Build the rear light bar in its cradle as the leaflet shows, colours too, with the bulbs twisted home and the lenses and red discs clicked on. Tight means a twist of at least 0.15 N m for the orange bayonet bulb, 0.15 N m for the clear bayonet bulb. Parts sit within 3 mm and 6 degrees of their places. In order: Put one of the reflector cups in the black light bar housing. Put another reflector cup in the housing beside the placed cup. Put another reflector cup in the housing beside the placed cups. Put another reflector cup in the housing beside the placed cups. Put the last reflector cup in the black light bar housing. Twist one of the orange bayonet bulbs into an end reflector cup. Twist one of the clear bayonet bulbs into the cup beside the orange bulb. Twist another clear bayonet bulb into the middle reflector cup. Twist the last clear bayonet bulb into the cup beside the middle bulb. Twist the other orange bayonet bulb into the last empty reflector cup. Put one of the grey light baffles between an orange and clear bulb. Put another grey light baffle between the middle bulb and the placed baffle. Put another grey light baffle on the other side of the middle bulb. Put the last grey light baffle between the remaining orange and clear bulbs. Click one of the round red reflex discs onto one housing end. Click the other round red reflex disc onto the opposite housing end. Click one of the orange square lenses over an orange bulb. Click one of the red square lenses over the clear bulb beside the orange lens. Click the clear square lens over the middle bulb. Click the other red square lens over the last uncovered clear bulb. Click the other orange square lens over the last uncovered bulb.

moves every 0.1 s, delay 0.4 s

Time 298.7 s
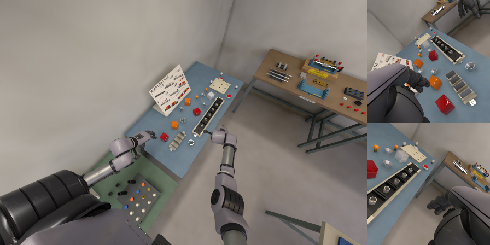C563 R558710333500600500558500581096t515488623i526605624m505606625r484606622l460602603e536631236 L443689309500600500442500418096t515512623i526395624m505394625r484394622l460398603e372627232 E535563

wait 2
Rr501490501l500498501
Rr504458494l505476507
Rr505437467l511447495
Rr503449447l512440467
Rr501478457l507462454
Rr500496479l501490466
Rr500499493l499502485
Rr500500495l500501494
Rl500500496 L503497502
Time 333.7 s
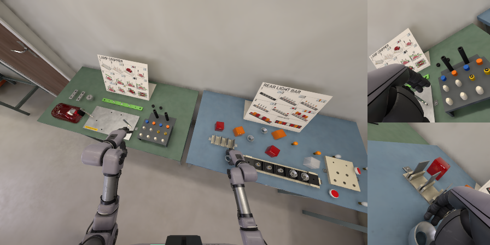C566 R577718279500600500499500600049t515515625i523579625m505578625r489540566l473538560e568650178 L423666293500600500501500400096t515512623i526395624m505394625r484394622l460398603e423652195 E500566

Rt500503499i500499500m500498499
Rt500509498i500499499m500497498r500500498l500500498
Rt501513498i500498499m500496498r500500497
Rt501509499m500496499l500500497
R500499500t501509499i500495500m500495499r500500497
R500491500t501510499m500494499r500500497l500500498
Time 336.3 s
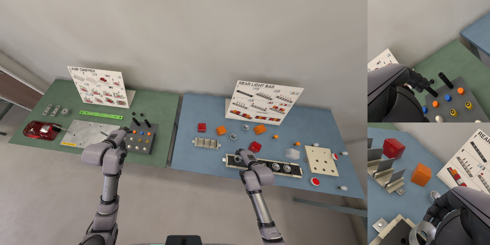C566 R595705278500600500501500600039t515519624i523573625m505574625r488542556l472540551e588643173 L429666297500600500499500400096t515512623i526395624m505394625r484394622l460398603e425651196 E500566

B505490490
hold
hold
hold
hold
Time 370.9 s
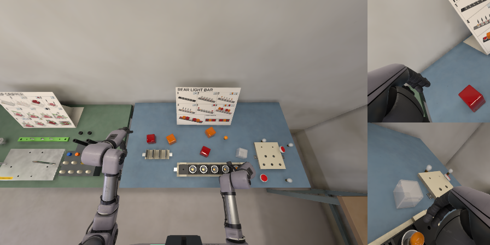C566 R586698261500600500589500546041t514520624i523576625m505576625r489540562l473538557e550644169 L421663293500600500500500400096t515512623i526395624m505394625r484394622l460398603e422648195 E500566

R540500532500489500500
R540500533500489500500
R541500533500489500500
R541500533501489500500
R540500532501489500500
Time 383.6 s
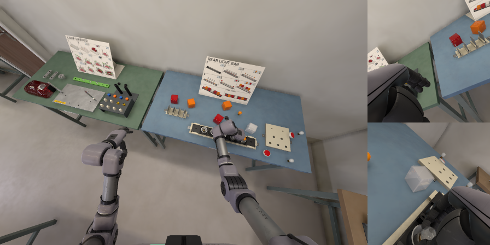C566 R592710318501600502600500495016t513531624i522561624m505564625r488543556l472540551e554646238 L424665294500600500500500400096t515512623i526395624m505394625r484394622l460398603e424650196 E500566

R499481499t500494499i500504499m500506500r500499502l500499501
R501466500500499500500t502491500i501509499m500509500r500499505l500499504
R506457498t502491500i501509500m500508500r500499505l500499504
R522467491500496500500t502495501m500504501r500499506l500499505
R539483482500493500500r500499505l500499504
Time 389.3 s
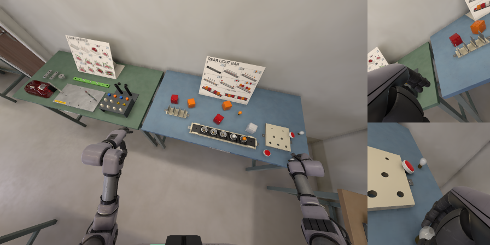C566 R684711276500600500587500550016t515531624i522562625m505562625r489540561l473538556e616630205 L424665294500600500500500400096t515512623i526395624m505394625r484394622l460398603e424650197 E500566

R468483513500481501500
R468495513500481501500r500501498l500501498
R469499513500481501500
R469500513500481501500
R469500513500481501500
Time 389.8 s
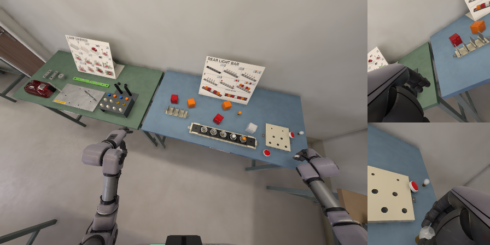C566 R675692279501600500576499565016t515531624i522562625m505562625r488541558l473539553e628614192 L424665294500600500500500400096t515512623i526395624m505394625r484394622l460398603e424650197 E500566

R469500513500480500500
R469499513500480500500
R469500513500480501500
R468500514500481501500
R469499513501481500500
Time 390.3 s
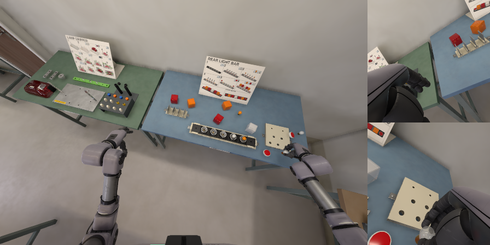C566 R659692286500600500550500587016t515531624i522562625m505562625r488542556l472539552e628613190 L424665294500600500500500400096t515512623i526395624m505394625r484394622l460398603e424650197 E500566

R470500512500481500500
R470500513500481500500
R469499514500481501500
R469499512500481501500
R469500512500481500500
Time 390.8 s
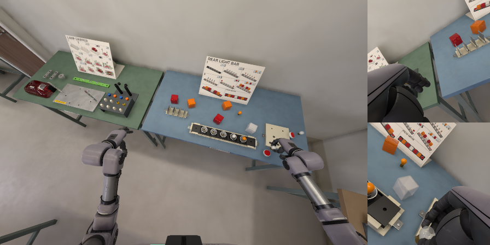C566 R642692293501600501516499599016t515531624i522562625m505562625r488542556l472539552e626617192 L424665294500600500500500400096t515512623i526395624m505394625r484394622l460398603e424650197 E500566

R469500513500481500500
R469500513500481500500
R470499513500480500500
R469500513500480501500
R469500513500481501500
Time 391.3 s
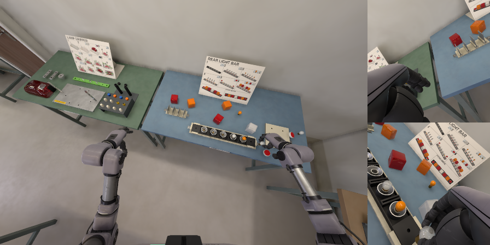C566 R626692300500600501480500598016t515531624i522562625m505562625r488542556l472539552e621624197 L424665294500600500500500400096t515512623i526395624m505394625r484394622l460398603e424650197 E500566

R469500513500481500500
R469499513499481500500
R468499513499481500500
R470500513500481500500
R469500513500481500500
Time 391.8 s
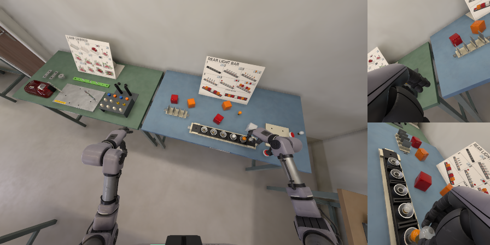C566 R609692306500600501448499585016t515531624i522562625m505562625r488542556l472539552e613633206 L424665294500600500500500400096t515512623i526395624m505394625r484394622l460398603e424650197 E500566

R469500513500481500500
R469500513500481500500
R469500513500481500500
R468500513499481500500
R470503513499481500500
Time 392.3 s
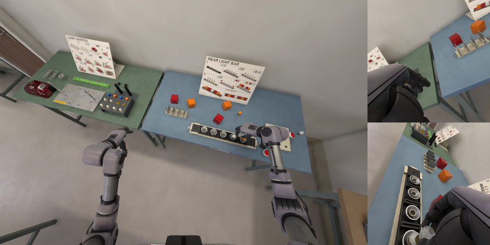C566 R593692313500600501421500562016t515531624i522562625m505562625r488542556l472539552e600640220 L424665294500600500500500400096t515512623i526395624m505394625r484394622l460398603e424650197 E500566

R477515510500486500500
R486526506500491500500
R493529502
R498522501
R501512500
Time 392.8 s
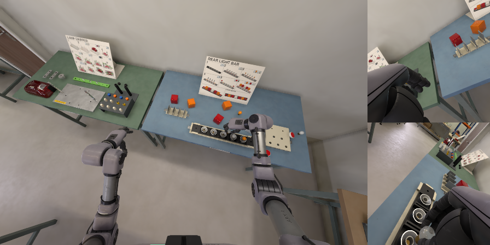C566 R576693320500600500405499531016t515531624i522562625m505562625r488542556l472539552e585642236 L424665294500600500500500400096t515512623i526395624m505394625r484394622l460398603e424650197 E500566

hold
R500501500
hold
hold
R501502500
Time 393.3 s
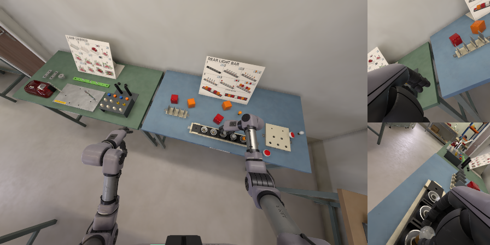C566 R574704321500600500403500526016t515531624i522562625m505562625r488542556l472539552e579641242 L424665294500600500500500400096t515512623i526395624m505394625r484394622l460398603e424650197 E500566

R501505500
R501507500
R501508500
R501509500
R500508500
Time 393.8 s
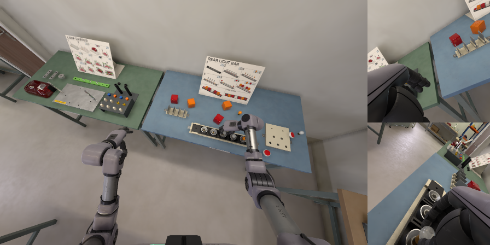C566 R574705321500600500403500526016t515531624i522562625m505562625r488542556l472539552e579641242 L424665294500600500500500400096t515512623i526395624m505394625r484394622l460398603e424650197 E500566

R500505500
hold
hold
R500500500500502499500
R500501500500512499500
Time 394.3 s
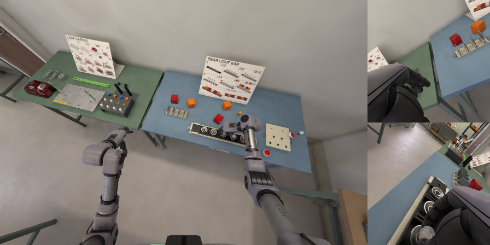C566 R574709321500600500403500526016t515531624i522562625m505562625r488542556l472539552e578641243 L424665294500600500500500400096t515512623i526395624m505394625r484394622l460398603e424650197 E500566

R500502499500524500500
R501503499500537500500
R501503499500548500500
R500503498500551500500
R501503498500550499500
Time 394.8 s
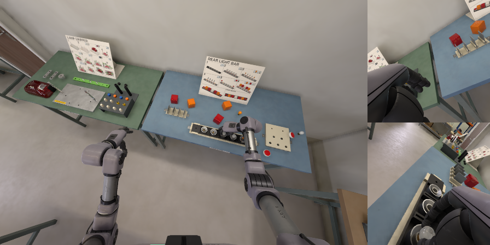C566 R574709321500600500407500537016t515531624i522562625m505562625r488542556l472539552e578642241 L424665294500600500500500400096t515512623i526395624m505394625r484394622l460398603e424650197 E500566

R501503498500551499500
R501503498500552499500t503529488i499482494r500501500l500501499
R501502498500546499500
R501503498500538499500
R502503498500529499500
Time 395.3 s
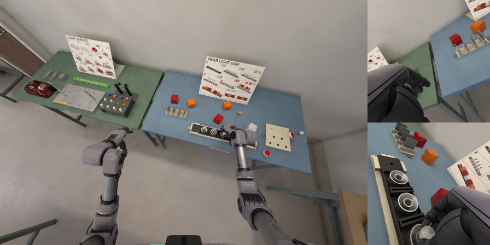C566 R574710322500600500468500595016t515532624i522562625m505562625r488542556l472539552e571650222 L424665294500600500500500400096t515512623i526395624m505394625r484394622l460398603e424650197 E500566

R502503497499522499500
R502503497499517499500
R502504497499513499500
R503504497499511499500
R503503496498509499500t509530488i499484494m500483493
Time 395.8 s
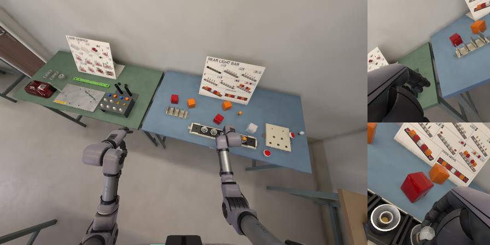C566 R574710322499600501536499593016t513531624i522561625m505563625r488543556l472540551e555652218 L424665295500600500500500400096t515512623i526395624m505394625r484394622l460398603e424650196 E500566

hold
R504503496499502499500
hold
Rt510531487i499485494
R501500499500500500500t510528490i499487495m500485494
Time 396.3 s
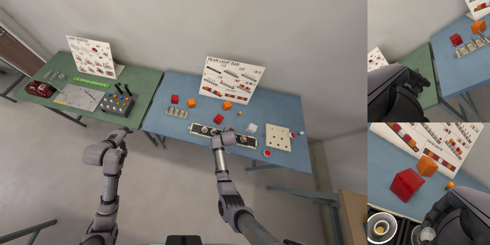C566 R574710322500600501554500584016t511531624i522560625m505563625r488543556l472540551e551651220 L424665295500600500500500400096t515512623i526395624m505394625r484394622l460398603e424650196 E500566

R502501498t505513497i500494498m500493498
R504502496499502500500t499500500i500501500m500499500
R504502496498502499500t499499500m500501500
Ri500501500
R503501496t499500499m500501499
R502500497t499499499i500500499m500502499
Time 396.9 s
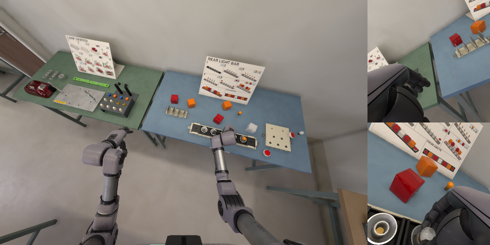C566 R574709322499600502554499584016t512530624i522560625m505564625r488543556l472540551e550651220 L424665294500600500500500400096t515512623i526395624m505394625r484394622l460398603e424650196 E500566

R501493498t500495500i500504499m500505500r500499502l500499501
R501484499t502492500i501508499m500508500r500499505l500499504
R506473499499498500500t503492500i501511499m500508500r500499505l500499504
R515465498499496500500t503494500i501507500m500505500r500499506l500499505
R532472496500491500500t502497501i500502501r500499505l500499504
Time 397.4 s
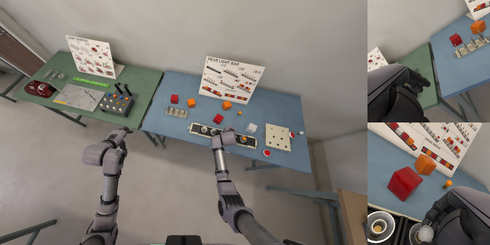C566 R574709321500600501555499584022t511529623i522565626m505566625r488543556l472540551e551651220 L424665294500600500500500400096t515512623i526395624m505394625r484394622l460398603e424650197 E500566

R547487494500486500500r500499504l500499504
R555497492499484500500i500499500l500499503
R558499491499483500500
R558499491500483501500r500500501
R558500491500483501500
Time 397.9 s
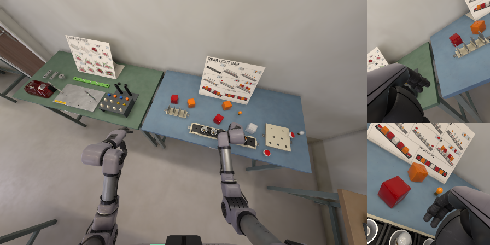C566 R581696320500600500549500587041t514519624i523575625m505575625r489541564l473539557e557652218 L424665294500600500500500400096t515512623i526395624m505394625r484394622l460398603e424650197 E500566

R555500492500484500500
R554500492500484500500
R541505493500488500500
R525511496500493500500
R510512498
